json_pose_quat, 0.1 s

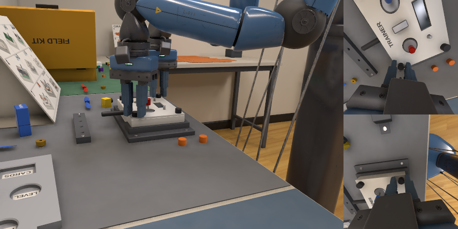R 375 -120 62, 0 0 -100, -99 -16 0, 22. L 466 45 60, 0 0 -100, -84 54 0, 22. Base. Camera 543 634 238, -26 -92 -30, -96 26 3
{"right": {"position": [0.375, -0.120, 0.062], "rotation": [0.001, 0.762, -0.648, 0.001], "gripper": 0.022}, "left": {"position": [0.466, 0.045, 0.060], "rotation": [0.001, -0.482, 0.876, 0.000], "gripper": 0.022}, "base": [0.000, 0.000, 0.000]}

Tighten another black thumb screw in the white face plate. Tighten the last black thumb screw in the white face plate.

{"right": {"rotation": [0.001, 0.892, -0.452, 0.001]}, "left": {"position": [0.466, 0.045, 0.061], "rotation": [0.001, -0.670, 0.742, 0.001]}}
